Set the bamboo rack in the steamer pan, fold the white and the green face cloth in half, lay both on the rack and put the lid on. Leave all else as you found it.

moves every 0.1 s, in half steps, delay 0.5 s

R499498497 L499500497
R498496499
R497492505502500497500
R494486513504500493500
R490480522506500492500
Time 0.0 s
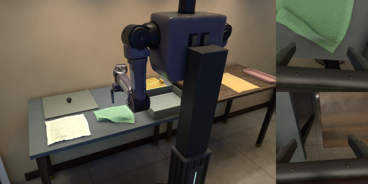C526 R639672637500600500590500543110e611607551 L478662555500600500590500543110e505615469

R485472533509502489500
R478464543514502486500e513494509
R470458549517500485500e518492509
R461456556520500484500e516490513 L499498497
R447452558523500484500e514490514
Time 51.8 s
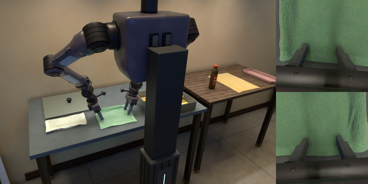C526 R484694573469594486461501592060e566583576 L442694555531594513539500408060e403580491

R504506498500500500490 L502504497500500500490
R505506496500500500490 L502506497500500500490
R505506496498500499490 L501504498499500502490
R505506496499500497490 L501504498499500502490
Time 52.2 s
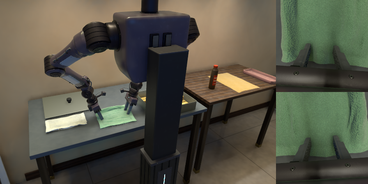C526 R484695573469594487461500592039e565583576 L442695556532594514539500408049e403580492

R504506498501500498490 L501506498500500500490
R504506498500500500490 L499504497500500500490
R504506498500500500490 L499504497500500500490
R504506498500500500490 L501506498500500500490
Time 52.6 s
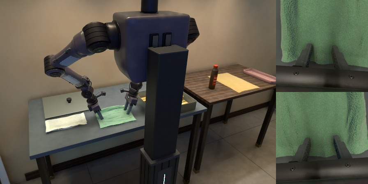C526 R484695573468594486461500592041e565583576 L442695556531594513539500408039e403580492

R504506498501500498490 L502504497500500500490e502498508
R504506498499500497490 L501504496500500500490
R504506501500500500490 L501506496499500502490
R504506501500500500490 L501506498499500502493
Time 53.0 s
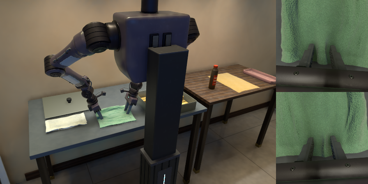C526 R484695573468594487461500592028e565584576 L442695556532594513539500408030e403580492

R504506501501500498490 L502504497500500500494
R504506501501500498490 L501504496500500500495
R504506501500500500494 L501506496
R504506501500500500494
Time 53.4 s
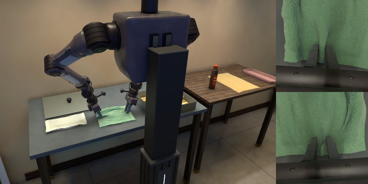C526 R484695573468594486461500592019e565584576 L442695556532594513539500408013e403580492

R504504501501500498494 L501504496
R507490497 L502488494
R508472496 L504470491
R509452489e520476513 L506450487
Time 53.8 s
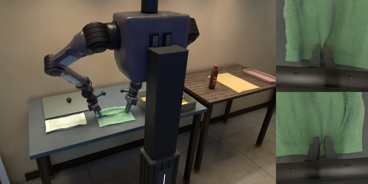C526 R484695573468594486461500592011e565584576 L442695556532594514539500408005e403579492

R513436480500500500490e528470516 L507436478
R518430469e534470513 L513428466
R523428458e537472510 L515426455
R524426453 L516426451
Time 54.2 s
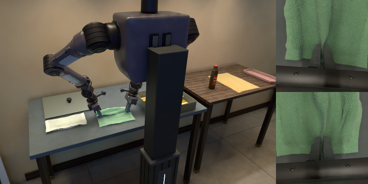C526 R484692573469594486461500592005e567582577 L442692555532594513539500408005e401578491

R524430453 L517430449
R520448466 L512448460
R514472483 L504472479
R500506514 L493506510
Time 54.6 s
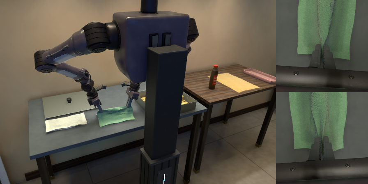C526 R487677566468594486461500592004e575576579 L445677549531594514539500408005e395571483

R488534543 L481532540
R480544559 L472544556
R477544564 L468544563
R479548560 L470546559e526518558
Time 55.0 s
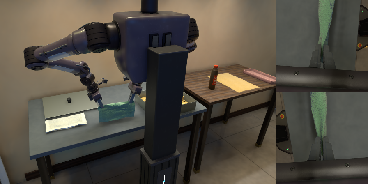C526 R490666559468594486461500592004e581572580 L448666541532594514539500408005e391566475

R481554557 L473550554
R483556554 L476554551
R485556552 L475556548
R487550549 L476548547
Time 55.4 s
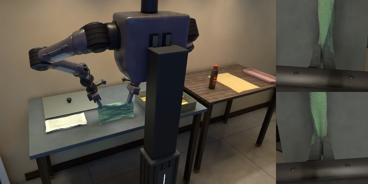C526 R486672568468594486461501592004e577574580 L444672550532594513539500408005e393569481

R487540544 L478540541
R490528541 L480528534
R492518533501502498526 L483518529501500503525
R497510522 L488508518
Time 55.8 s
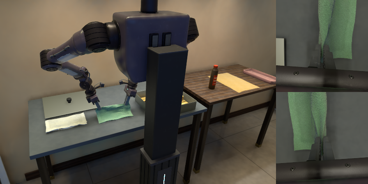C526 R481685581468594486461501592004e564579579 L438685564532594513539500408005e402575495

R502504511 L494502506
R504500505503500499500
hold
L500500500
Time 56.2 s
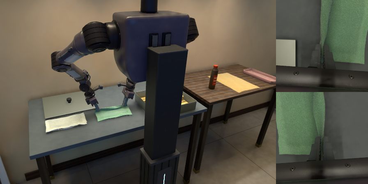C526 R477692590468594486461501592004e555581577 L435692572532594513539500408005e410579504

hold
R501500498
hold
hold
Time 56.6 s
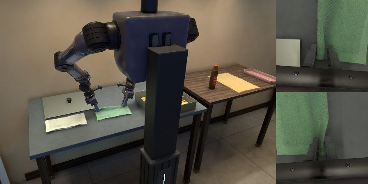C526 R477692591469594486461500592027e554581577 L434692573531594513539500408030e411579505

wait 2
R501486503e490488508 L501486503
R498470506e496480514 L498470506
R496454509e504478515 L496454509
R497442508 L497442508
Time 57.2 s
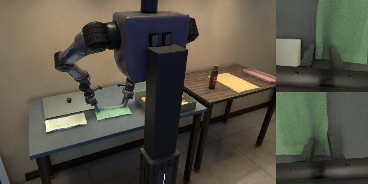C526 R477692592469594487461500592030e554581577 L434692573531594513539500408030e411579505

R499432504 L499432502
R501430498 L498428499
R501442498 L501442498
R501462498 L502462497
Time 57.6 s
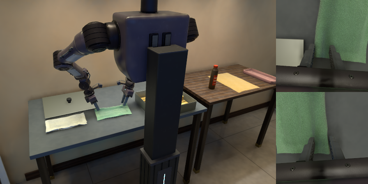C526 R476687593469594487461500592030e555578579 L433687575531594513539500408030e408576505

R501482498 L503480499
hold
hold
R502498497
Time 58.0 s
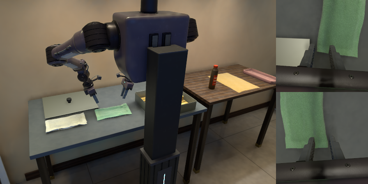C526 R476673594469594487461500592030e561572583 L433673576531594514539500408030e402570501

hold
hold
hold
L502498497
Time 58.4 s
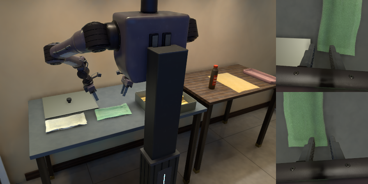C526 R476671594469594487461500592030e561571583 L433670576531594513539500408030e401569501

R502498497
hold
hold
hold
B501503500
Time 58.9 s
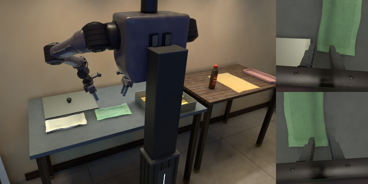C526 R476670594469594487461500592030e562571583 L433670576531594513539500408030e401569501

B505511500
B511523500
B517534500
B521543500
B524550500
B525554500
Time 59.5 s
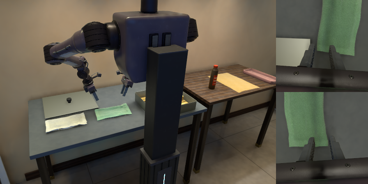C526 R476670594469594486461500592030e560571583 L432670576531594513539500408030e399569501

L503496495 B526554500
B525551500
B522546500
B518538500
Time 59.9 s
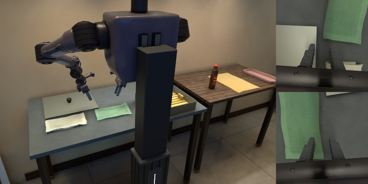C526 R461670594468594486461500592030e545571583 L418670576531594513539500408030e386569501

B514529500
B508518500
hold
hold
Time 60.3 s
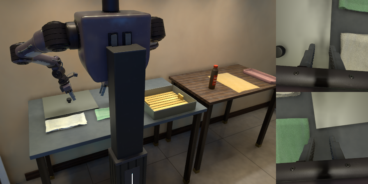C526 R431670593469594487461500592030e514571583 L387670575531594513539500408030e354569500

hold
hold
hold
hold
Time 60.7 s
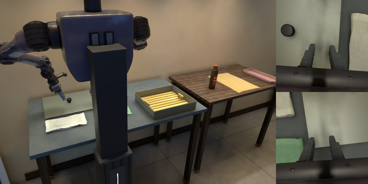C526 R418671593469594486461501592030e505571583 L375671575532594513539500408030e344569500

hold
hold
hold
hold
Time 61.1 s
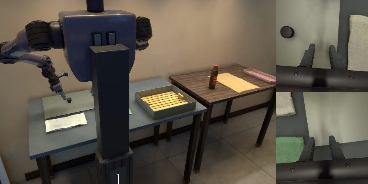C526 R420670593468594487461500592030e505571583 L377670575531594513539500408030e345569500

R499498487498500499504 L493498481498500499505
R493500471498498499500 L479498462497498498500
R484500451496496499500 L463500437497496498500
R482498437494496498500 L452500417494496498500
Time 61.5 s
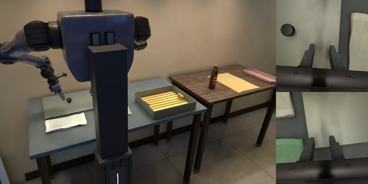C526 R419671593469594486461500592030e505571583 L375670575531594513539500408030e344569500

R479498431493496496500 L447500407492498497500
R479498431493498496500 L448498408493498496500
R480498432492496497500 L450500409493496496500
R483500438494496498500 L453498416492496497500
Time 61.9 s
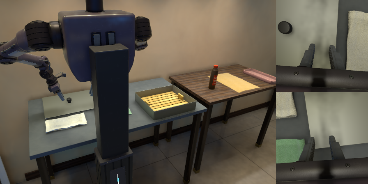C526 R419670591469594485461501592030e504571582 L374670571532594512539499408030e343568497

R487500451494498498500 L462498434494498498500
R492498466496498499500 L477498456497498498500
R498498484 L491500477
L500498493
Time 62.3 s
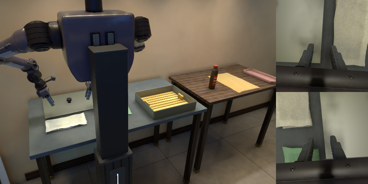C526 R413670574472594479458508590034e499574581 L361670550534594508542493410035e334565479

R504498501500500500500
R503498499
hold
hold
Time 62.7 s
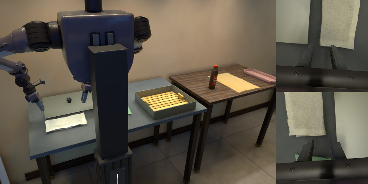C526 R410670565474593475456511589034e497576579 L353670537536593506544489411035e333562471

R498516496500500500505 L507516500
R493536493 L514536504
R486556488 L521556509e515528539
R482568488502500501500 L524568511
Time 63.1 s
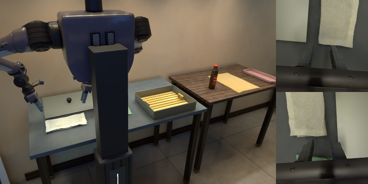C526 R410670565474593475456512589034e497576579 L353670537536593506544489411035e333562471

R484564487 L522562510
R489550491 L518550505499500502500
R494538494502500501500 L512538503
R496530495 L509530501
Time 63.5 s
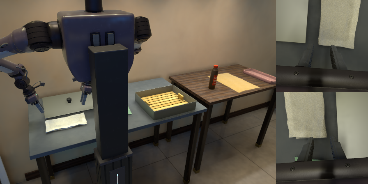C526 R408676564474593475456512589034e492579577 L355676538536593506544489411035e334566475

R501526496 L506526502
R501522498500500500460 L504522501500500500465
R503512499
hold
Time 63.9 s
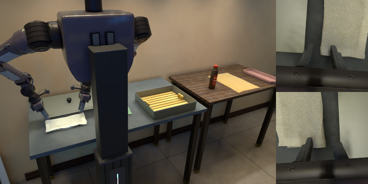C526 R405689562474593476456511589039e486585571 L359689540536593505544488411035e339573482

L503502499
R500504507 L503504499
hold
hold
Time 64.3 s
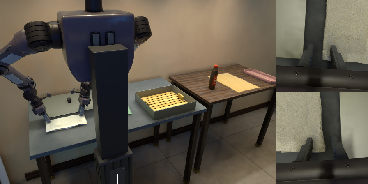C526 R404695561474593476456511589040e483587569 L359695540536593505544488411035e341576484

hold
hold
hold
hold
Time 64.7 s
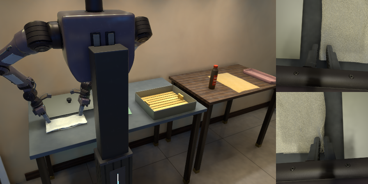C526 R404694560474593474456512589005e483587568 L360694539536593504543487411011e341576484

R504494508506502502500e511492512 L499490504505500503500
R507478504508502503500 L502474501507500504500
R511462498506500502500 L506456492508500503500
R514444483505500503500 L513442480508500503500
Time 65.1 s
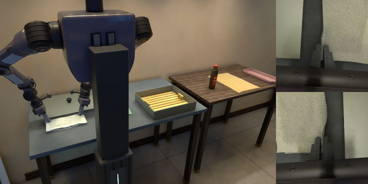C526 R404694560474593474456512589004e482586568 L360694539536593504543487411004e341576485

R519430467507500504500 L518430466507498504500
R522422459508500503500 L520422458507500504500
R522418459506500502500 L522418459508500503500
R521416461505500503500e529472522 L520416463506500502500
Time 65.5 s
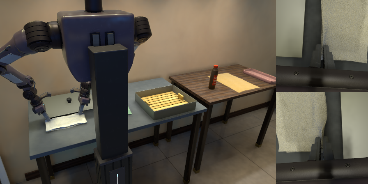C526 R404690560473594478456509589004e487584572 L360690539535594507543491410004e338572479

R518414469505500503500 L517412468504500501500
R514412476 L514410476503500502500
R511410483 L512410482
R509416487 L511414488
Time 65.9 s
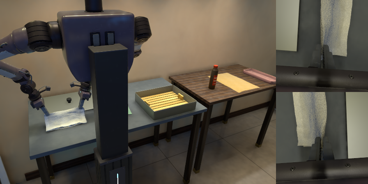C526 R408673552471594482456503590004e497580577 L364673531531594513544497410004e332562463

R507434490 L508434491
R504456493 L504458493
R504478498 L502478497
R503494499502500501500
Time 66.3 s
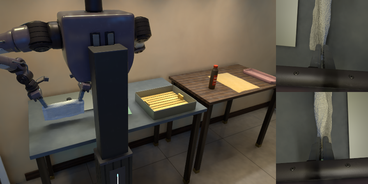C526 R411656547469594484456500590004e501575580 L366656526530594515544500410004e331554453

hold
hold
hold
L503498499502500501500
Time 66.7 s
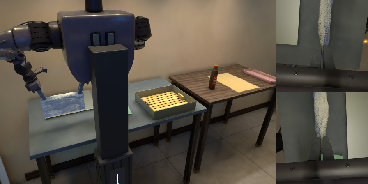C526 R412643545469594484456501590004e502570583 L367643524530594515544500410004e332549447

B500497500
B500489500
B500479500
B500468500
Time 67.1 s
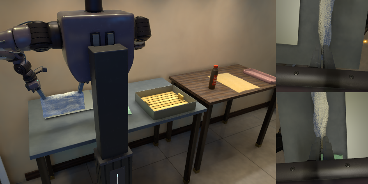C526 R412643545469594485456500590004e502570583 L367643524531594515544499410004e332548447

B501459500
B501452500
B500446500
L499500497 B500441500
